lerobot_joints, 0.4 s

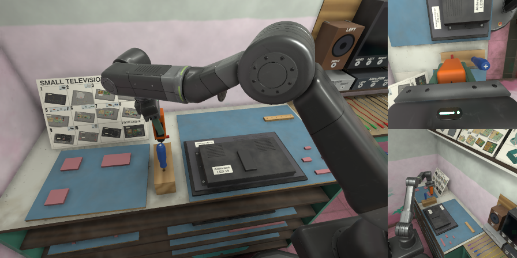R joints -56 59 39 -7 92 145, 507 490 205, 0 -21 -98, -100 -2 0, 42. Torso joints 474. Base. Camera -12 459 637, 74 -12 -66, -16 -99 0
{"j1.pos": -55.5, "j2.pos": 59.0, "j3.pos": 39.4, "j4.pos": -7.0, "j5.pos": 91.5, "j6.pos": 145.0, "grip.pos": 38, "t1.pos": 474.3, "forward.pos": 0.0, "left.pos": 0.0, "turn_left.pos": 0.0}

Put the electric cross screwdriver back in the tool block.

{"j1.pos": -55.5, "j2.pos": 60.6, "j3.pos": 42.0, "j4.pos": -7.0, "j5.pos": 87.3, "j6.pos": 145.5, "grip.pos": 29, "t1.pos": 474.4, "forward.pos": 0.0, "left.pos": 0.1, "turn_left.pos": 0.0}
